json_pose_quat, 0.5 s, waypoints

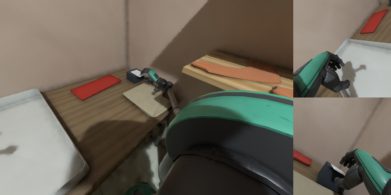R 585 -600 907, 86 2 -50, 50 1 86, 44, tips 15 17 125, 21 76 125, 4 76 125, -12 77 121, -28 79 109. L 516 218 1013, 18 -7 -98, -90 38 -19, 45, tips 15 -17 125, 21 -77 125, 4 -77 125, -13 -78 122, -27 -79 109. Base. Head -48 34. Camera 124 -66 1284, 46 -61 -64, -74 -67 11
{"right": {"position": [0.585, -0.600, 0.907], "rotation": [0.346, 0.605, 0.621, 0.358], "gripper": 0.044, "thumb": [0.015, 0.017, 0.125], "index": [0.021, 0.076, 0.125], "middle": [0.004, 0.076, 0.125], "ring": [-0.012, 0.077, 0.121], "little": [-0.028, 0.079, 0.109]}, "left": {"position": [0.516, 0.218, 1.013], "rotation": [0.053, -0.550, 0.829, -0.080], "gripper": 0.045, "thumb": [0.015, -0.017, 0.125], "index": [0.021, -0.077, 0.125], "middle": [0.004, -0.077, 0.125], "ring": [-0.013, -0.078, 0.122], "little": [-0.027, -0.079, 0.109]}, "base": [0.000, 0.000, 0.000], "head": [-0.841, 0.602]}

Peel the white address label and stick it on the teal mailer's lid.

{"right": {"position": [0.597, -0.617, 0.902], "rotation": [0.353, 0.616, 0.610, 0.352], "gripper": 0.043, "thumb": [0.015, 0.018, 0.125], "index": [0.021, 0.075, 0.125], "middle": [0.004, 0.077, 0.125], "little": [-0.027, 0.079, 0.109]}, "left": {"position": [0.516, 0.219, 1.013], "middle": [0.004, -0.076, 0.125], "ring": [-0.013, -0.077, 0.122], "little": [-0.027, -0.080, 0.109]}, "head": [-0.840, 0.602]}
